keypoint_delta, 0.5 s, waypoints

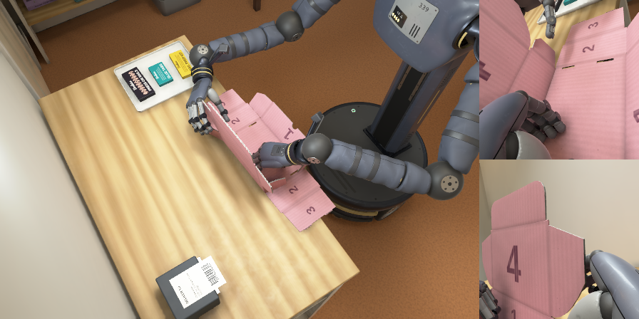R -72 1015 663, 49 50 -71, -54 -47 -70, 72, tips 15 4 125, 20 90 125, 4 90 126, -13 91 122, -27 91 109. L 84 1094 576, 0 100 7, 95 3 -32, 35, tips 17 -23 124, 21 -73 125, 4 -73 125, -12 -75 121, -28 -77 109. Base. Camera 1891, -1 88 47, 100 1 0

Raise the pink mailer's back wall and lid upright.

R517494509434551505498505499t500501500i501500500m500499500r500500500l500501500 L502516498505499500497499503t498502501i500500500m500500500r500500500 B500500500
